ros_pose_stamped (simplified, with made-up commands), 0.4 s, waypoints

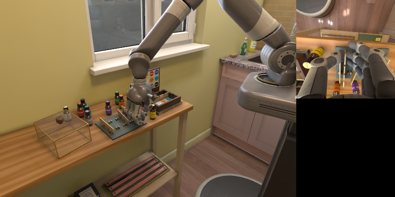R 535 314 50, 1 1 -100, 26 97 2, 0, tips 0 -13 176, 30 15 178, 0 9 176, -30 15 178. Base. Camera 64 930 543, 51 -73 -45, -83 -56 -1
pose: {position: {x: 0.5347, y: 0.3138, z: 0.0497}, orientation: {x: 0.129, y: 0.992, z: 0.008, w: 0.004}}
gripper: {position: 0.0000}
thumb: {thumb_x: 0.0000, thumb_y: -0.0131, thumb_z: 0.1756}
index: {index_x: 0.0303, index_y: 0.0155, index_z: 0.1782}
middle: {middle_x: 0.0000, middle_y: 0.0090, middle_z: 0.1764}
ring: {ring_x: -0.0303, ring_y: 0.0151, ring_z: 0.1781}
base: {forward: 0.0000, left: 0.0000, turn_left: 0.000}

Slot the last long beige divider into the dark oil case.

pose: {position: {x: 0.5404, y: 0.3329, z: 0.0955}, orientation: {x: 0.129, y: 0.992, z: 0.008, w: 0.004}}
gripper: {position: 0.0005}
thumb: {thumb_x: 0.0000, thumb_y: -0.0046, thumb_z: 0.1717}
index: {index_x: 0.0303, index_y: 0.0151, index_z: 0.1774}
middle: {middle_x: 0.0000, middle_y: -0.0018, middle_z: 0.1717}
ring: {ring_x: -0.0303, ring_y: 0.0145, ring_z: 0.1774}
